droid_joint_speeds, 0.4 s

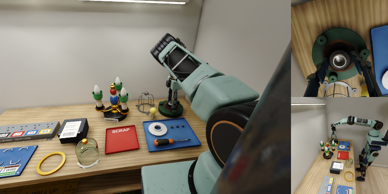R joints -11 79 -50 56 56 65 53, 675 -115 66, 1 0 -100, -100 -6 -1, 66. Torso joints 454. Base. Camera -87 187 580, 85 -13 -51, -14 -99 2

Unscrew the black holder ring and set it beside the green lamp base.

[-0.08, 0.09, -0.24, 0.00, 0.24, 0.11, 2.12, 0.52, -0.003, 0.000, 0.000, 0.000]
